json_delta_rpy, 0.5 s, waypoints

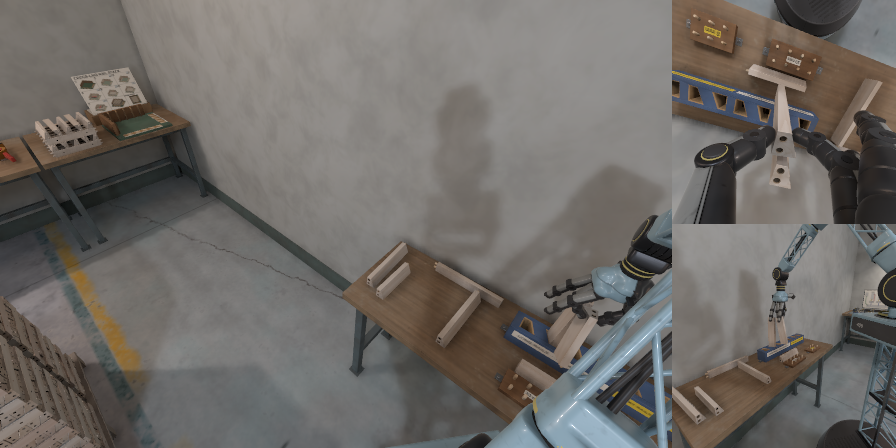R 409 -549 309, 0 2 -100, 58 82 1, 19, tips 0 -23 175, 30 99 175, 0 20 177, -30 99 175. Base. Camera 25 192 1021, 76 -10 -64, -13 -99 0

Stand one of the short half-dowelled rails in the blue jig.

{"arm": {"position": {"x": -97.1, "y": -125.5, "z": 0.3}, "rotation": {"roll": -0.3, "pitch": 0.0, "yaw": -0.2}, "grip": 0.03, "thumb": {"thumb_x": 0.0, "thumb_y": 9.0, "thumb_z": -3.8}, "index": {"index_x": 0.0, "index_y": 0.4, "index_z": -0.2}, "middle": {"middle_x": 0.0, "middle_y": -14.9, "middle_z": -6.1}, "ring": {"ring_x": 0.0, "ring_y": 0.4, "ring_z": -0.2}}}
